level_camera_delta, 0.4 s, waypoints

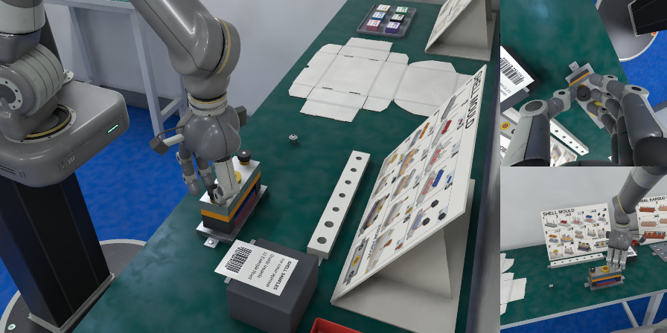R -90 552 653, -4 100 7, -49 -8 86, 23, tips 0 -24 176, 30 18 177, 0 22 179, -30 18 177. Camera 670, -3 61 79, 100 5 0

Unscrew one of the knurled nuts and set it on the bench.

R500494500500490500485t500506498i500499500m500493498r500500500
